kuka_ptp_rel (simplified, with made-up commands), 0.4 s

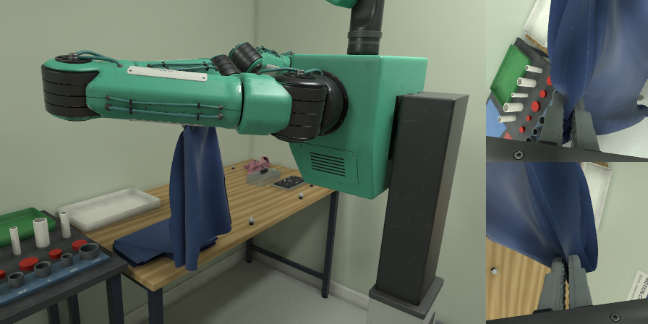R joints 97 13 -82 120 60 -106 -9, 510 36 538, 66 -1 -75, 71 33 62, 5. L joints 96 50 -85 144 57 -91 22, 478 163 509, 68 -7 -73, -70 -35 -62, 8. Torso joints 851. Base. Camera -305 867 702, 61 -74 -27, -77 -64 3

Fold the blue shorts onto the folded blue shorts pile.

R: GRIP(0.0)
L: GRIP(5.4)
